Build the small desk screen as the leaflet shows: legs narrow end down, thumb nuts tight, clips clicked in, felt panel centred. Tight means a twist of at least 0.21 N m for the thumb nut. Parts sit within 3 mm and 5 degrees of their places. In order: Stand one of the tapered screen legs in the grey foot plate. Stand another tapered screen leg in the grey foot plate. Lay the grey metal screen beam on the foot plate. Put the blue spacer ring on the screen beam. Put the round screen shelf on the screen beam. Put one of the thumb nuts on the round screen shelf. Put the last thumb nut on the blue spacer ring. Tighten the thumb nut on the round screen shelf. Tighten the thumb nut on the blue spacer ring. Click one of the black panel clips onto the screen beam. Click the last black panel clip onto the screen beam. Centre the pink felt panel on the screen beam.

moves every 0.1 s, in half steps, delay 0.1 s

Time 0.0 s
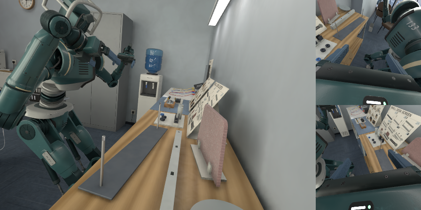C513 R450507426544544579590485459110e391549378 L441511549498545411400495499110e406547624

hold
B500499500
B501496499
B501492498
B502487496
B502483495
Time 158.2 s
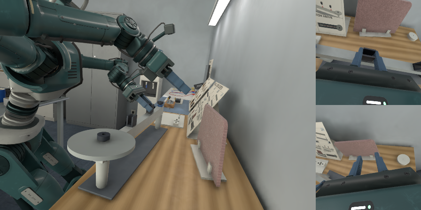C513 R520517375580557515519500402037e424492313 L498550434578557475470500405031e443512522

L500514500
L500516500
L502520501
L502526501
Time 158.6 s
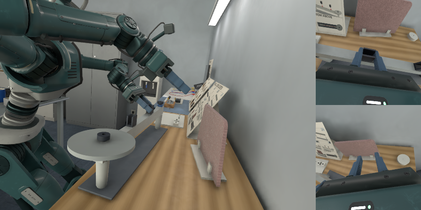C513 R520516375580557515519500402037e424492313 L498551434579556475470500405031e443513522

hold
hold
L502514501
L502504501
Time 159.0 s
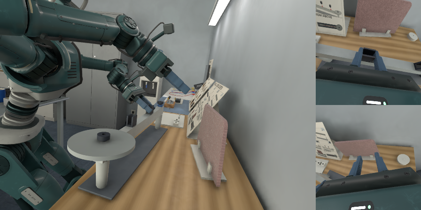C513 R520516375580557515519500402037e424492313 L498552434579556475470500405031e443514522

L502498501
L502494501
L502492501
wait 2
L502492501500500500513
hold
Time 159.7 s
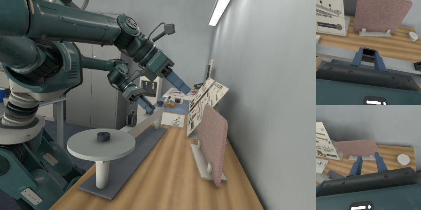C513 R520517375580557515519500402037e424492313 L498552434578557475470500405031e443514522

hold
L498500499501500503500
R508500507500490500503 L493490502
R523500524499474502500 L485472505
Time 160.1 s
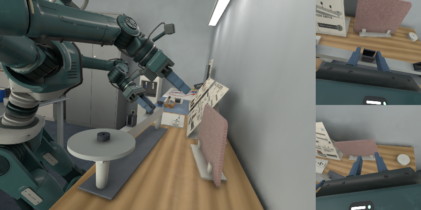C513 R520517375580557515519500402037e424492313 L498551434578557475470500405044e443513522

R539500540498458506500 L481462510500498500500
R553500552497446507500 L482462515500496500500
R561500555498440506500 L484466526500492500500
R561502559496436505500e628630564 L486468555500484500500e486472531
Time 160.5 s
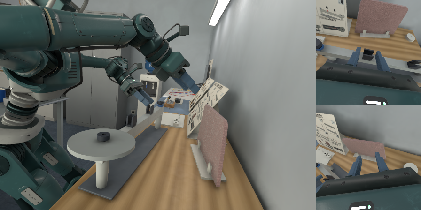C513 R528516382571560535544500410040e435502314 L494544436579557476471500404044e443509524

R561502561494432504500e629594590 L486472582500478500500e476472547
R559500565492428504500e623550605 L484472601500474500500
R557506560492430504500e613518615 L484474605500474500500
R552508549491436501500 L485478597500476500500
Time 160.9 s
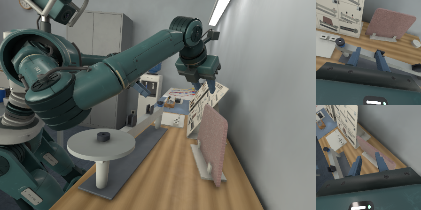C513 R541517394544565562581501442040e461523332 L491537451581557488485500401044e438504533

R548510543491442501500 L484482590500478500500
R541510534491450501500 L481482591500480500500
R533512527494456500500 L478480599502480501500
R522518517494468498500 L476480604502478501500e442490558
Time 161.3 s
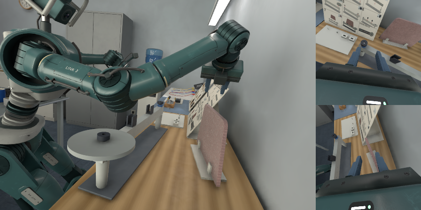C513 R551519404512569571598501482040e479517355 L488533471582557501501499400044e429502545

R511528506496486499500 L474482605500478500500e434490557
R503530497 L471482607500478500500e424492561
R501522496 L469482606500480500500e417496557
R501510498 L467482607500482500500e410502552
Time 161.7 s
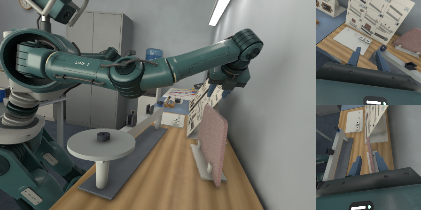C513 R553524407502571571600500498040e483513364 L482529494581557514517500401044e415501558

L467484607500484500500e403504549
L465486606500484500500e397504543
L464484604500486500500
L462484603501488503500
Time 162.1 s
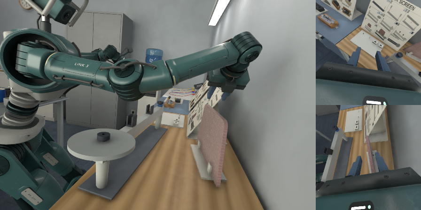C513 R553525406502571571600500497040e482514363 L475525516579557524529500404044e394501569

L459484604502488501500
L457486604500490500500
L457486599500490500500
L457484599500490500500
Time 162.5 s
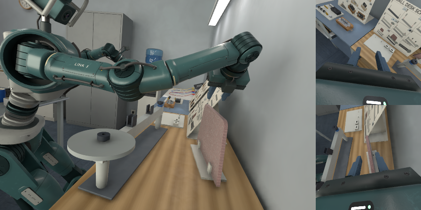C513 R553525406502571571600500497040e482514363 L465522541576557530537500407044e365505573

L454484600500492500500
L453484598500494500500
L451484597500492500500
L459486583500492500500
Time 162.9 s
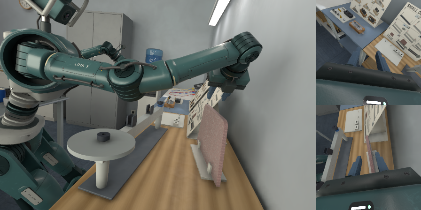C513 R553525406502571571600500497040e482514363 L456518562574557535543500409044e346508569

L469490561500492500500
L479494539500494500500
L490496522500496500500
L496498511
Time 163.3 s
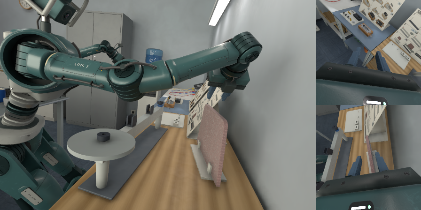C513 R553525406502571571600500497040e482514363 L450516573573557538547500412044e340509567

L499498504
hold
hold
hold
hold
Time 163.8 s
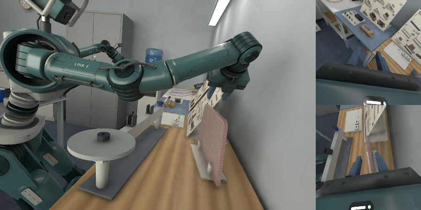C513 R553525406503571571600500497040e482514363 L449516575572557539547500412044e340509566

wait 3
R501518503
R502538505
R502548505
R502546505
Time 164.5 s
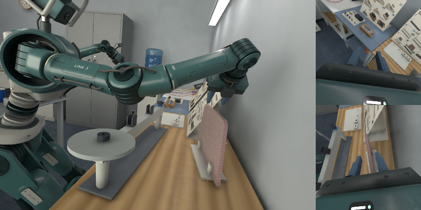C513 R554530407502571571600500497040e482516363 L450516575572557539547500412044e340509566

R501544503
R500540500500502500500
R500534500
R500528500
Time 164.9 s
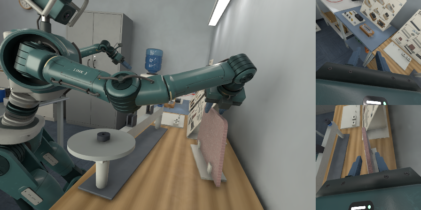C513 R554539407503571570600500496040e481521361 L450516575572557539547500412044e340509566

R500518500
R500508500
R500502500
R499502502500500500493
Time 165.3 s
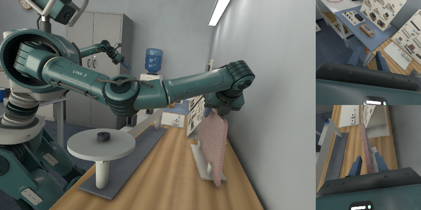C513 R554542407503571571600500496040e480523361 L450516575572557539547500412044e340509566

hold
R500500500500500500493
hold
R500500500500500500493
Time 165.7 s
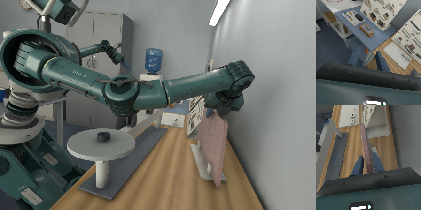C513 R554542408503571571600500496028e480524361 L449516575572557539547500412044e340509566

R500500500
R500500500500500500493
hold
R500500500500500500495
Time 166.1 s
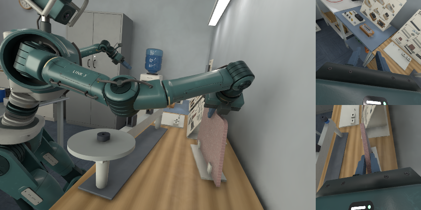C513 R554542408503571571600500496014e480524361 L449516575572557539547500412044e340509566

hold
R500500500500500500496
hold
R500500500500500500497
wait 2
R500478500
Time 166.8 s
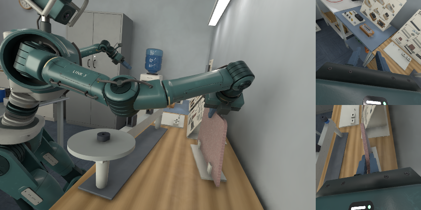C513 R554542408503571571600500496010e480524361 L449516575572557539547500412044e340509566

R500458500
R497444501 L500500500
R492444499
R474444501500504500500
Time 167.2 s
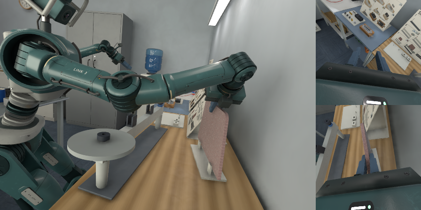C513 R554535408503571570600500496010e481520361 L450516575572557539547500412044e340509566

R452446503502506501500
R431442507502508501500
R418434508500510500500
R410432512500510500500
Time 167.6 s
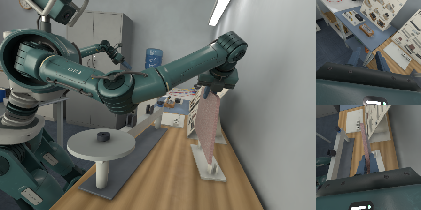C513 R545523408506571570600500492010e478521353 L450516575572557539547500412044e340509566

R408434513502510501500
R410436513502510501500
R409438515500510500500
R405442516500510500500
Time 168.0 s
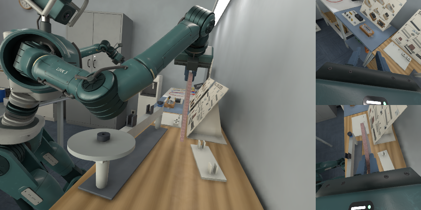C513 R526510411512571570599499483010e472521343 L450516575572557539547500412044e340509566

R402448517502510501500
R400456516502510501500
R396466515500508500500e488488485
R395476512500506500500e487488484
